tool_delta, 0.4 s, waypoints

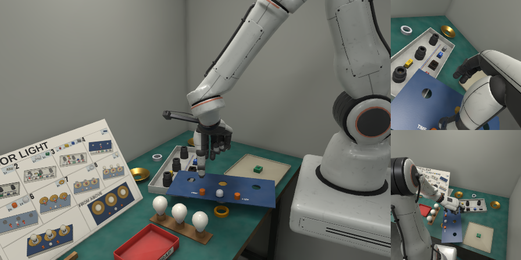R 29 471 867, -3 100 1, 23 0 97, 100, tips 22 9 177, 34 131 178, 9 130 178, -14 57 94, -30 56 85. Base. Camera 594, 0 37 93, 100 1 0

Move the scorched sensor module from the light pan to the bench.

R556550500499501499466t500517500i500481500m500480500r500500501l500500500 B500501500
